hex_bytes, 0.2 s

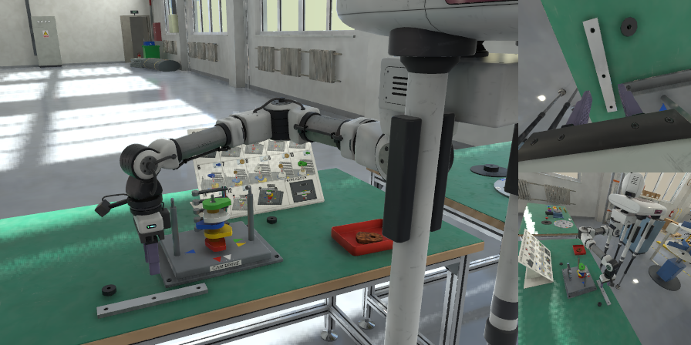R -238 468 849, 1 100 -1, -38 1 93, 48. Base. Camera 1383, -1 30 95, 100 2 0

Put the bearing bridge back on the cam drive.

82B7E5977800800800907800800800
